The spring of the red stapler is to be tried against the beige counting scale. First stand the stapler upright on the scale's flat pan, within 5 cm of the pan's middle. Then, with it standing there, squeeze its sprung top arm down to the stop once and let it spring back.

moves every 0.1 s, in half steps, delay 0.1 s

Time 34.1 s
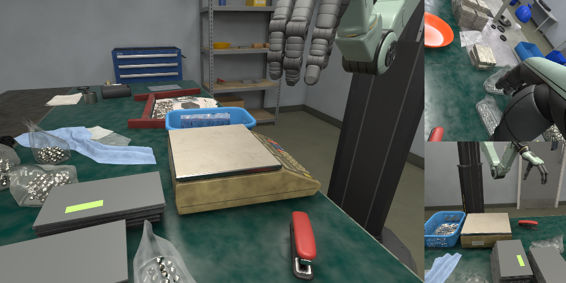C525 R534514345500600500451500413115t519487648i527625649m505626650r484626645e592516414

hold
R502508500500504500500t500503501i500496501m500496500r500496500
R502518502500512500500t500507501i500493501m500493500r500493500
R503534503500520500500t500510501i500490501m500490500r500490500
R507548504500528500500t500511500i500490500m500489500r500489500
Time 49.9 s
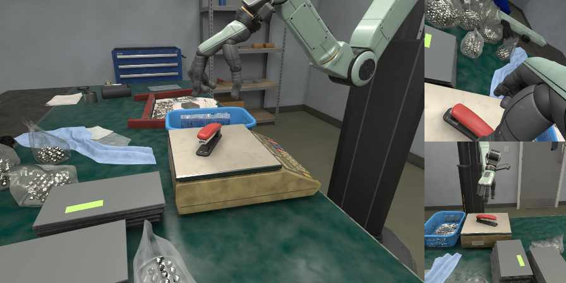C525 R500538410500600500402500522101t520494649i526617651m505612650r483602647e596528437

Ri501506498r501513498
Rm500503500
hold
hold
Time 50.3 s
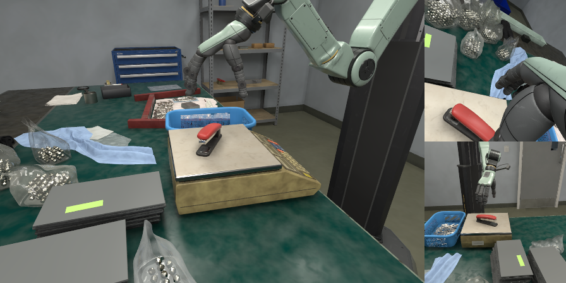C525 R500538410500600500402500522115t520488647i528625649m505626650r484626646e596528437

hold
hold
hold
hold
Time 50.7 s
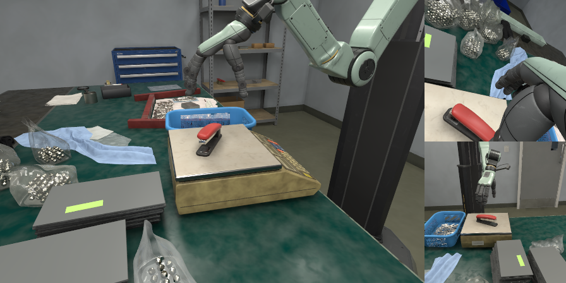C525 R500538410500600500402500522115t520487647i528625649m505626650r484626646e596528437

hold
hold
hold
hold
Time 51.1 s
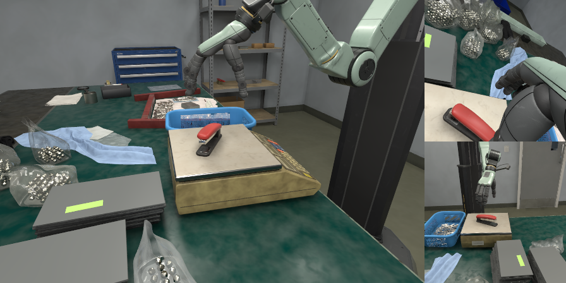C525 R500538410500600500402500522115t520487647i528625649m505626650r484626646e596528437

done
